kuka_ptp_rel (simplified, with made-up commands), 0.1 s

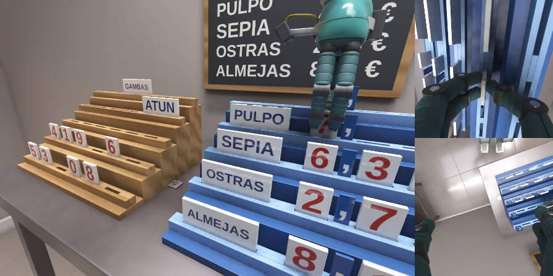R joints 123 53 -67 80 118 -115 -27, 422 -121 417, 0 0 -100, 0 100 0, 126, tips 0 -75 146, 12 74 147, -12 74 147. L joints 109 53 -95 86 -66 81 68, 494 145 158, -7 -2 -100, 96 28 -8, 2, tips 0 10 145, 12 -9 146, -12 -9 147. Torso joints 483. Base. Head 45 19. Camera 174 66 222, 67 67 -32, 71 -71 0

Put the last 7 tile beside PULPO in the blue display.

R: PTP_REL {A1 0.03, A2 0.05, A3 0.02, A4 0.09, A5 0.04, A6 0.00, A7 0.07}
L: PTP_REL {A1 0.04, A2 0.05, A3 0.00, A4 0.11, A5 -0.01, A6 -0.01, A7 0.07}
L: GRIP(6.4)
L: SET_thumb({thumb_x 0.0, thumb_y 1.3, thumb_z 0.1})
L: SET_index({index_x 0.0, index_y -1.3, index_z 0.1})
L: SET_middle({middle_x 0.0, middle_y -1.3, middle_z 0.1})
